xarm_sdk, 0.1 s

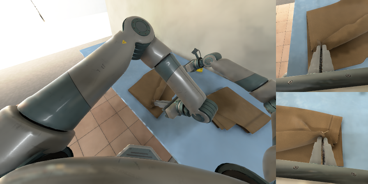R 759 -243 47, 49 51 -71, 72 -70 0, 4. L 428 -84 48, 49 50 -71, 71 -70 0, 3. Base. Head 5 52. Camera 130 3 533, 61 6 -79, 9 -100 0
right.set_servo_cartesian([758.6, -242.5, 47.1, -179.8, -45.0, 45.6])
right.set_gripper_position(30)
left.set_servo_cartesian([428.2, -84.3, 47.8, -179.9, -44.8, 45.3])
left.set_gripper_position(23)
base.move(0.0, 0.0, 0.0)
head.move(5.1, 52.1)

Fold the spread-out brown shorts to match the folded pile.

right.set_servo_cartesian([754.6, -247.1, 44.8, -179.8, -45.0, 45.6])
right.set_gripper_position(15)
left.set_servo_cartesian([424.7, -85.4, 45.5, -179.8, -44.6, 45.4])
left.set_gripper_position(5)
